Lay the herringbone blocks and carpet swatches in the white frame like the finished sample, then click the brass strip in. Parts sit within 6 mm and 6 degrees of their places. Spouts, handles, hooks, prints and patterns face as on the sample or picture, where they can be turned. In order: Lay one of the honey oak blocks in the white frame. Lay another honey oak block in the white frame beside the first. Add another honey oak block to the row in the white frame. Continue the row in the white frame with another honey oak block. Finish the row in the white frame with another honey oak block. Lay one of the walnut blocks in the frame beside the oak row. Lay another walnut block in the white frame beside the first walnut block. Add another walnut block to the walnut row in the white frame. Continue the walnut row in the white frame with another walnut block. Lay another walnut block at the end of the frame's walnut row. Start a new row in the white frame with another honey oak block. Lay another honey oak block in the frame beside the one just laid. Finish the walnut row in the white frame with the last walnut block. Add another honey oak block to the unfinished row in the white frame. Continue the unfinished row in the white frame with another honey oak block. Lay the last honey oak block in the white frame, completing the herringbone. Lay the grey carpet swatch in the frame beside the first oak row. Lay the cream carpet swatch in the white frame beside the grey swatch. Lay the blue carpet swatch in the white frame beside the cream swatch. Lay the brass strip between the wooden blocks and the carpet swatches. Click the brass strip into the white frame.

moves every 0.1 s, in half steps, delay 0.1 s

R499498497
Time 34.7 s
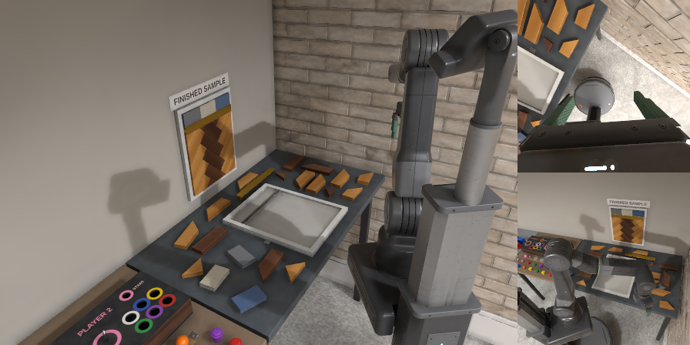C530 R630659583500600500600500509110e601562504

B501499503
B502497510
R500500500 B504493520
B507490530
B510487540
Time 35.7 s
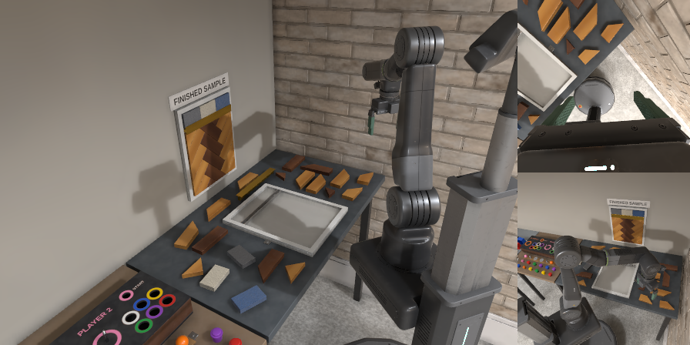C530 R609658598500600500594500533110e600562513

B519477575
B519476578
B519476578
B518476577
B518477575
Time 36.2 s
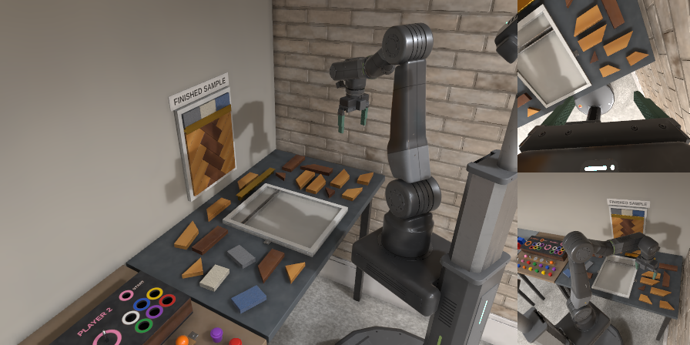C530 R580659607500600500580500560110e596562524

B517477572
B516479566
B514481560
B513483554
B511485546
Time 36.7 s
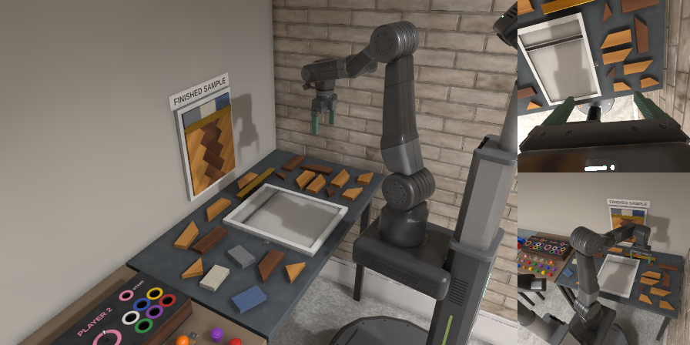C530 R553659609500600500562500578110e590562532

B509488537
B506491528
B504494518
B502498508
hold
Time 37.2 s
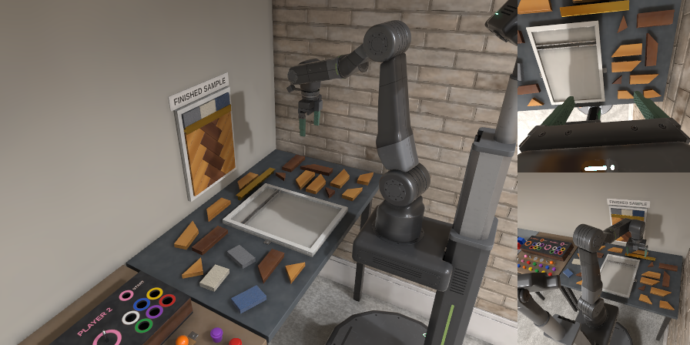C530 R541659607500600500553500585110e587562536

hold
hold
hold
hold
R502506498e500506500
R502518498e500520500
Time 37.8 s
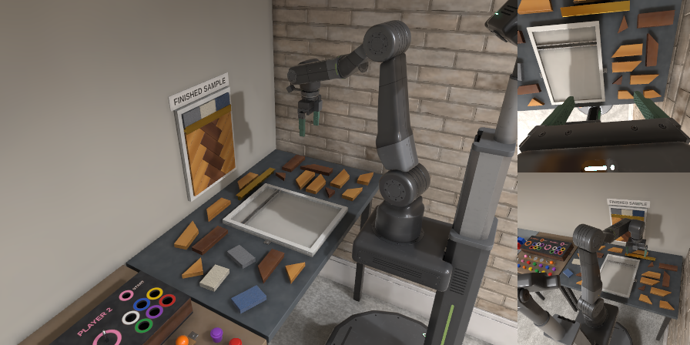C530 R541659607500600500553500585110e586562535

R500534498e500534500
R500546500e498542502
R500550500e496544503
R502546498e498542502
R502538498e500540500
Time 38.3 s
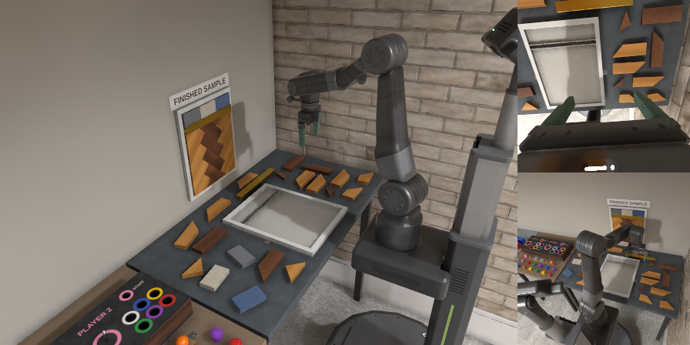C530 R541670607500600500553500585110e586571536

R500536498e500540500
R500538498e500540500
R500538498e500540500
R502534500e502540498
R502524500e503536496
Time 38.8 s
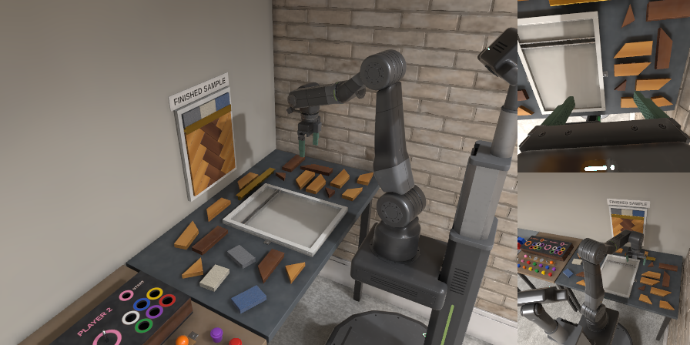C530 R541681607500600500553500585110e586582536

Re504520497
hold
hold
hold
hold
R517510506500488500460
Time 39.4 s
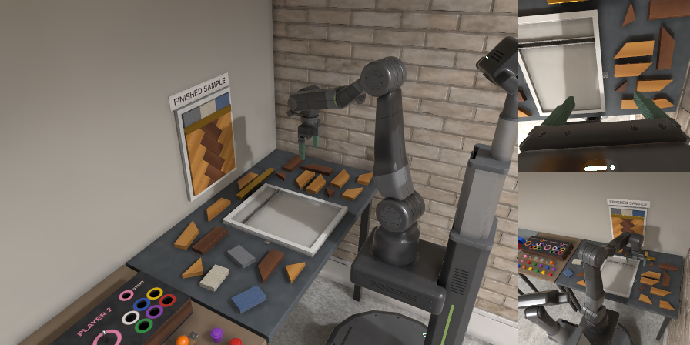C530 R541683607500600500553500585110e586587535

R538522513500474500460
R562536524500456500460
R579544534500442500500
R590550540500436500460
R594550540502432500479
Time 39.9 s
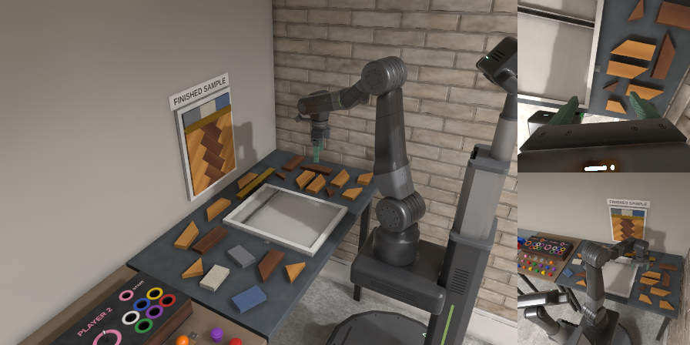C530 R554691612500600499524501597085e588587539

R594548540502432500500
R594548540502432500500
R594550540502430498500
R594554540502430498500
R594566540500432500500
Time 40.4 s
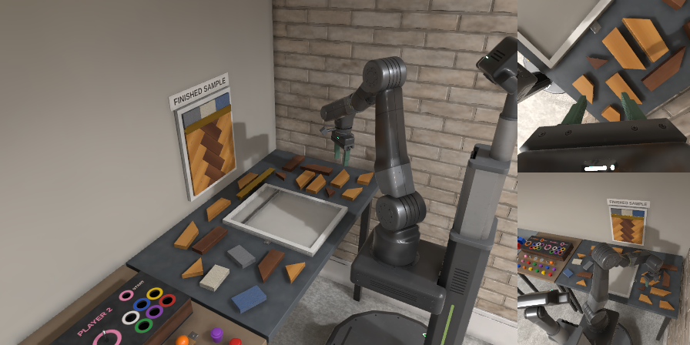C530 R580705624500600500459500591064e591590551

R592578540500434500500
R583578535502438498500
R570570529502448498500
R547550518502466500500
R523530509502482500500
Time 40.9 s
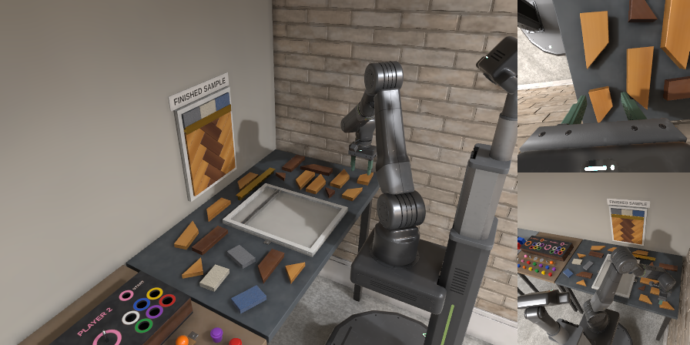C530 R603725634500600499415500553064e597599571

R508514503
hold
R500500498
hold
R498500498500498500500
hold
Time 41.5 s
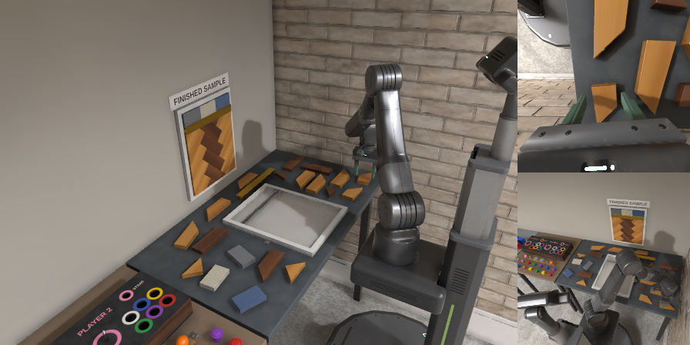C530 R607730636500600500411500546064e598601575

R500498498500500500500
hold
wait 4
R499498496
hold
hold
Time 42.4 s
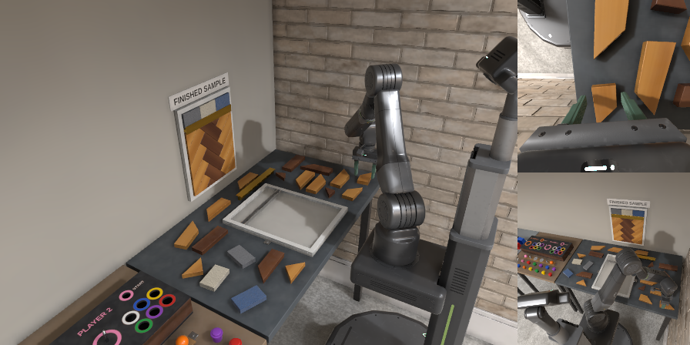C530 R606729635500600500411500545064e598601575

hold
R500510498
R500522500
R500526500
R500520500
R500510498
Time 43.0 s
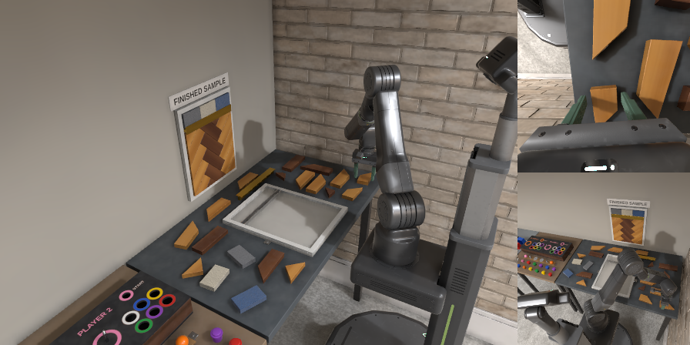C530 R606733636500600500411500545064e598603577

hold
hold
R500500498500498500481
hold
R500498498
hold
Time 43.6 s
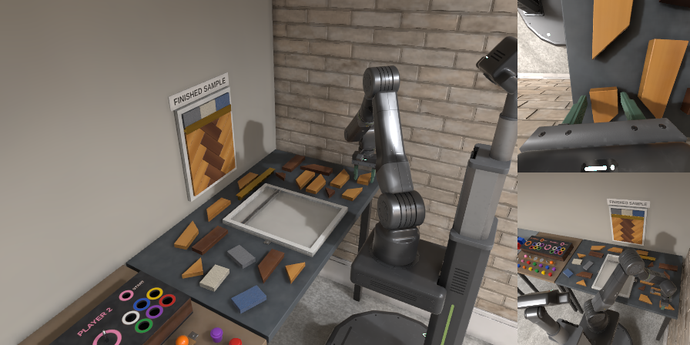C530 R606735636500600500411500545051e597604578

hold
hold
R500476498500500500495
R497452494500504500500
R487446480500514500500
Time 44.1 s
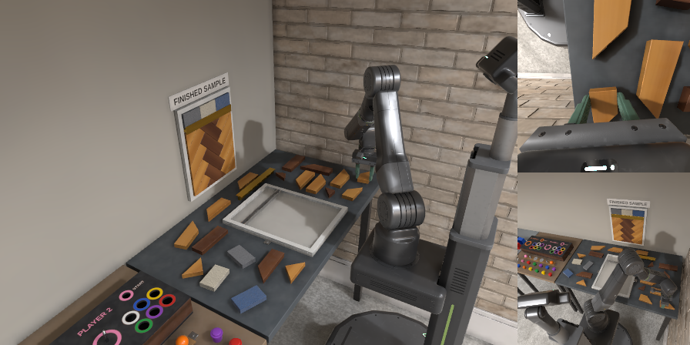C530 R606732636500600500411500545049e598603577

R473452461500528500500
R451464434500548500500
R434476412500564500500
R426486401500572500500
R424494397500576500500
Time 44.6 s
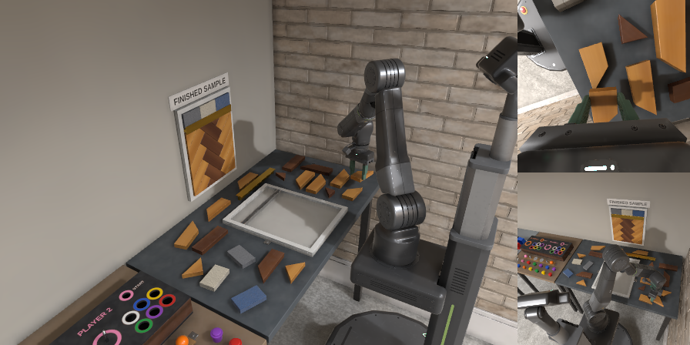C530 R594722619500600500437500578049e594594560

R422500397500578500500
R422500395500578502500
R424500395500578502500
R424500397498578500500
R422500397498578502500
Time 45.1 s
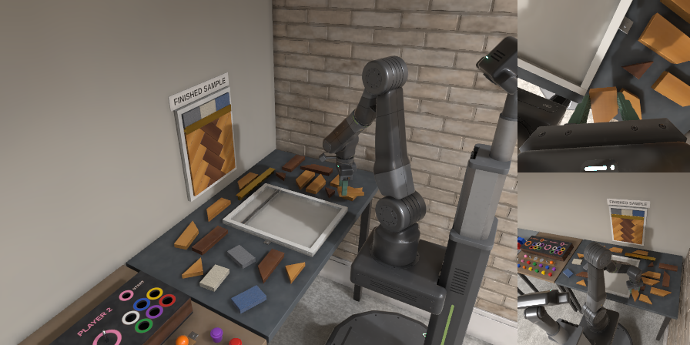C530 R573722591501600501507499600049e589588541

R422500397498578502500
R422498395498576502500
R422500395498576502500
R422504397498578500500
R424510399498576500500
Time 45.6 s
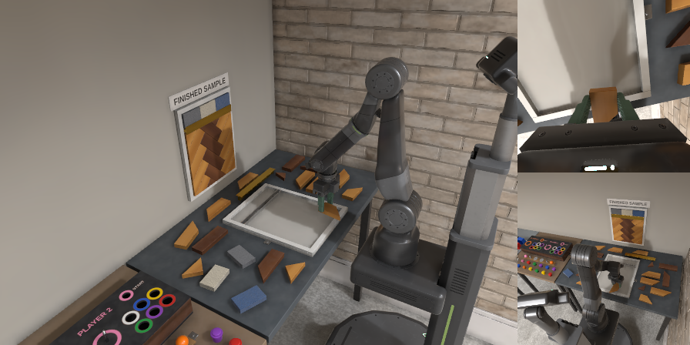C530 R551722562500600501573499569049e586586526

R429514409498570502500
R439516423498560502500
R459514449498538502500
R478510473498520500500
R493506491
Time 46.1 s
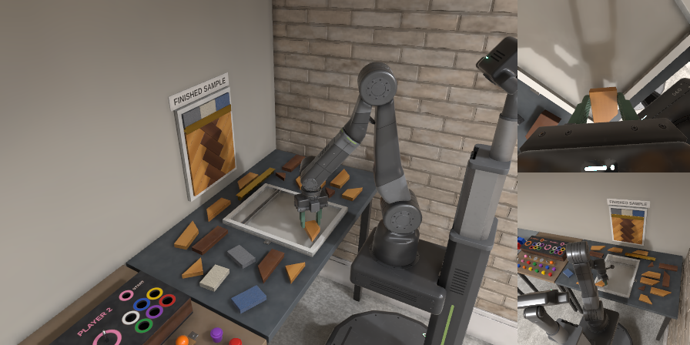C530 R536725542500600500597500523049e578587520

R498504498500502500500
hold
hold
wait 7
R502500502
hold
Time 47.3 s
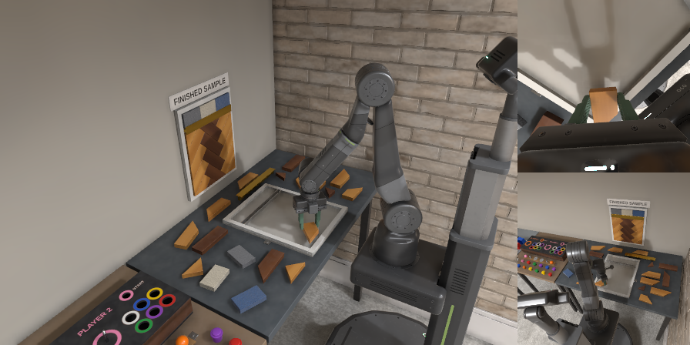C530 R535726542500600500598500521049e576588519

hold
hold
R503506504500500502500
R503516506
R503520504
R502520500
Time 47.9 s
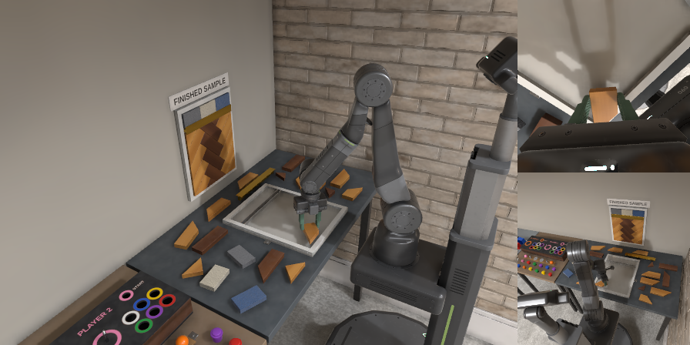C530 R536728542500600500598500521049e574588520

R502520498
R501516496500498500510
R503508496500500500508
R502502498
hold
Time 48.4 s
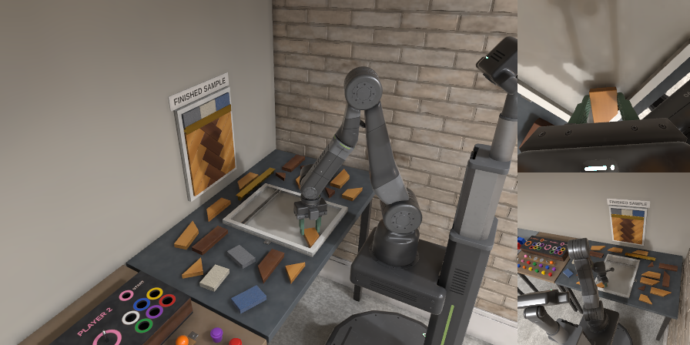C530 R536733542500600500598500521057e569590521

hold
hold
R502480500
R503462504500500500507
R503460522500504500500
R504468544500508500500
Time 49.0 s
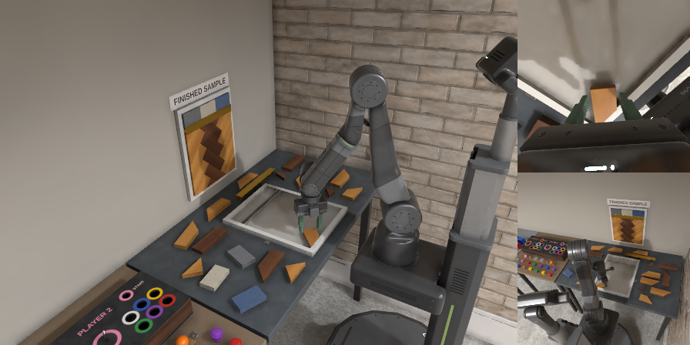C530 R536729542500600500598500521057e574588520

R506476576500514500500
R507482602500520500500
R509492616500524500500
R512498619502524500500
R512500619502524498500
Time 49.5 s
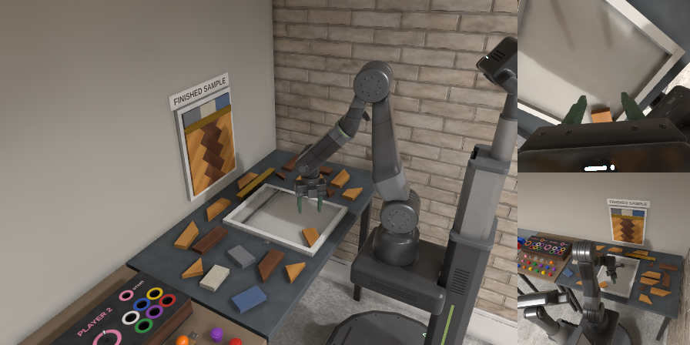C530 R538723564499600499600501506064e577588529

R510500620502524498500
R510500622502524500500
R510500622502524500500
R510502620502526500500
R510502620502526500500
